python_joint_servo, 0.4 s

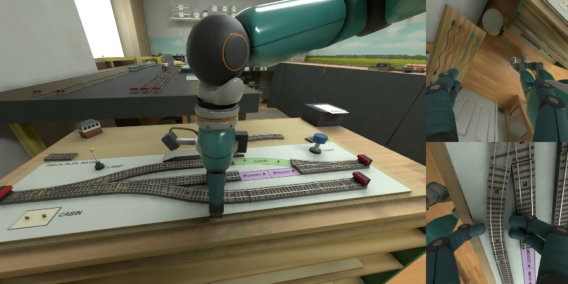R joints 66 68 -76 130 70 -77 123, 320 -206 22, -1 0 -100, 72 -70 -1, 35, tips 0 -26 130, 12 26 131, -12 25 131. L joints 99 115 -60 127 122 -102 124, 272 377 342, 0 0 -100, -9 -100 0, 126, tips 0 75 145, 12 -74 147, -12 -74 147. Torso joints 474. Base. Head -43 30. Camera 174 -62 255, 64 -59 -49, -68 -73 0
right.servo_j([1.159, 1.181, -1.318, 2.273, 1.222, -1.349, 2.145])
right.gripper.move(0.035)
right.move_thumb(0.000, -0.026, 0.130)
right.move_index(0.012, 0.026, 0.131)
right.move_middle(-0.012, 0.025, 0.131)
left.servo_j([1.719, 2.015, -1.054, 2.214, 2.133, -1.774, 2.167])
left.gripper.move(0.126)
left.move_thumb(0.000, 0.075, 0.145)
left.move_index(0.012, -0.074, 0.147)
left.move_middle(-0.012, -0.074, 0.147)
torso.move(0.474)
base.move(0.000, 0.000, 0.000)
head.move(-0.752, 0.516)

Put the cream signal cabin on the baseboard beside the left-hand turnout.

right.servo_j([1.213, 1.222, -1.267, 2.320, 1.316, -1.393, 2.149])
head.move(-0.749, 0.515)
